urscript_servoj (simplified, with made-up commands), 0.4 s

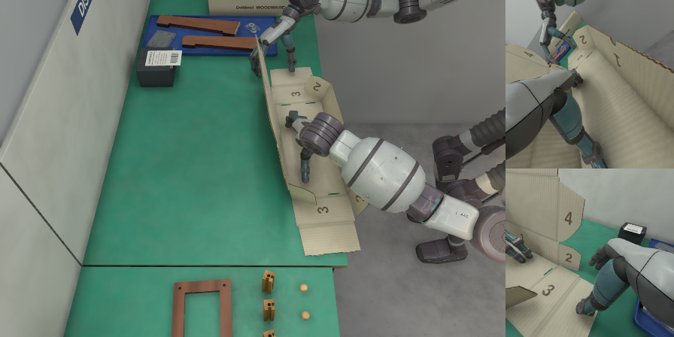R joints 54 33 -21 95 62 -65 9, 780 -170 840, -6 45 -89, 94 33 10, 94, tips 21 0 153, 30 115 155, 6 115 154. L joints 63 40 -40 97 75 -68 -54, 723 156 796, 19 1 -98, -11 99 -1, 119, tips 22 45 130, 30 -160 130, 5 -160 131. Torso joints 442. Base. Camera 851 945 1790, 0 -59 -80, -100 0 0
right: servoj([0.9470, 0.5679, -0.3595, 1.6617, 1.0743, -1.1297, 0.1506])
right: rq_move(53)
right: set_thumb([0.021, 0.000, 0.153])
right: set_index([0.030, 0.115, 0.155])
right: set_middle([0.006, 0.115, 0.154])
left: servoj([1.0999, 0.7050, -0.7055, 1.6965, 1.3084, -1.1915, -0.9402])
left: rq_move(0)
left: set_thumb([0.022, 0.045, 0.130])
left: set_index([0.030, -0.160, 0.130])
left: set_middle([0.005, -0.160, 0.131])
set_torso([0.442])
set_base([0.000, 0.000, 0.0000])

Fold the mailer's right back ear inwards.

right: servoj([1.0633, 0.4910, -0.4500, 1.5606, 1.0417, -1.2430, 0.2160])
right: rq_move(54)
right: set_thumb([0.021, 0.001, 0.153])
right: set_index([0.030, 0.116, 0.155])
left: servoj([1.0894, 0.6989, -0.7168, 1.6784, 1.2986, -1.1809, -0.9631])
left: set_thumb([0.026, 0.040, 0.133])
left: set_index([0.036, -0.150, 0.137])
set_torso([0.441])
set_base([0.000, 0.000, -0.0001])
